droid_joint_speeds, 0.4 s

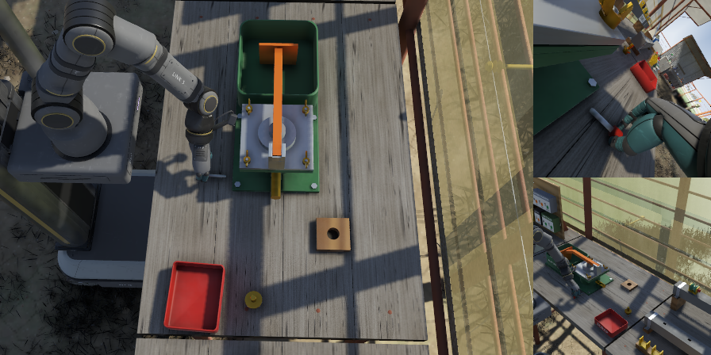R joints -10 25 -4 129 -49 49 135, 358 -71 16, -10 0 -99, 0 -100 0, 5, tips 13 28 104, 13 52 105, 5 38 53. Torso joints 524. Base. Camera 531 -585 1224, -1 39 -92, 100 2 0

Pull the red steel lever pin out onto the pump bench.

[0.00, 0.01, 0.00, -0.01, 0.00, 0.00, 0.00, 1.00, -0.003, -0.016, 0.007, -0.003, 0.016, 0.005, 0.000, 0.000, 0.000, 0.000, 0.000, 0.000, 0.000]
